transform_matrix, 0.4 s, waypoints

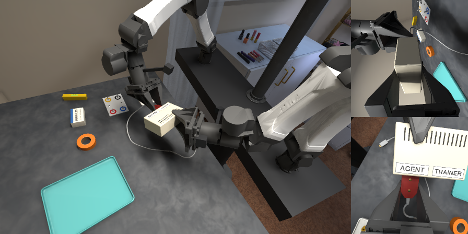R 415 2 142, -16 50 -85, 89 45 10, 29. L 380 71 162, 75 -62 -22, -5 27 -96, 40. Camera 569 392 601, -33 -56 -76, -92 37 13
right matrix: -0.434 0.886 -0.162 0.415 0.737 0.452 0.503 0.002 0.519 0.099 -0.849 0.142; gripper: 0.029
left matrix: -0.658 -0.049 0.752 0.380 -0.732 0.274 -0.623 0.071 -0.176 -0.960 -0.216 0.162; gripper: 0.040

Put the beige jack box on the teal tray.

right matrix: -0.434 0.887 -0.158 0.416 0.740 0.451 0.499 0.001 0.514 0.100 -0.852 0.141; gripper: 0.053
left matrix: -0.658 -0.048 0.751 0.380 -0.732 0.274 -0.624 0.071 -0.175 -0.961 -0.215 0.162; gripper: 0.035
